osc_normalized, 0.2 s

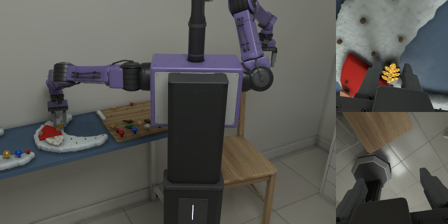R 451 -348 344, 0 0 -100, 0 -100 0, 94. L 348 655 45, -26 -6 -96, 23 -97 0, 38. Base. Camera -1256 80 927, 89 2 -45, 2 -100 1

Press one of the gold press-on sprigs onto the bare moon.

[0.000, 0.000, 0.000, 0.000, 0.000, 0.000, -1.00, 0.000, 0.001, 0.005, 0.000, 0.000, 0.000, 0.06, 0.000, 0.000, 0.000]
